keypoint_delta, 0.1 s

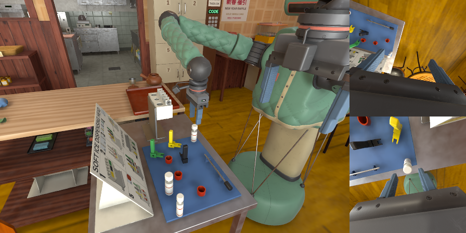R 90 391 664, 0 100 0, -33 0 94, 51. L 215 152 293, 0 100 0, 42 0 -91, 110. Base. Camera 519, 1 50 87, 100 -1 0

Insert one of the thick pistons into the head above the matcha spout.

R500503500500500499500500499 L500500500500500500500500500 B500500500
